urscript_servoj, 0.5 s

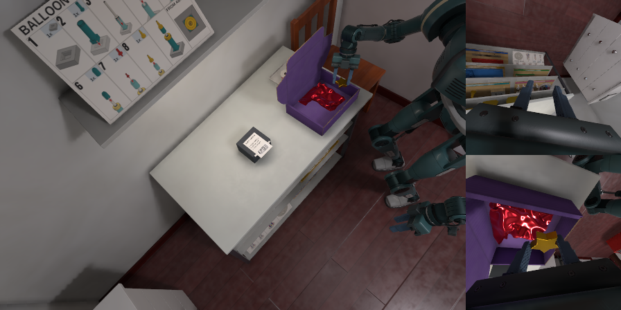R joints 8 39 -1 124 64 -101 145, 384 -243 122, 18 40 -90, -92 40 -1, 51. L joints -35 55 34 128 58 -68 -34, 376 417 136, 57 -6 -82, 64 65 40, 40. Torso joints 382. Base. Camera 757 596 1247, 13 -45 -88, -97 11 -20
servoj([0.1331, 0.6747, -0.0131, 2.1589, 1.1200, -1.7660, 2.5237]) # right
rq_move(137) # right
servoj([-0.6119, 0.9657, 0.5974, 2.2396, 1.0180, -1.1806, -0.5988]) # left
rq_move(163) # left
set_torso([0.382])
set_base([0.000, 0.000, 0.0000])

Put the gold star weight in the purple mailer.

servoj([0.4378, 0.6839, -0.3610, 1.9184, 1.1215, -1.7684, 2.3556]) # right
rq_move(160) # right
servoj([-0.6127, 0.9644, 0.5980, 2.2397, 1.0186, -1.1795, -0.6004]) # left
set_base([0.000, 0.000, 0.0002])
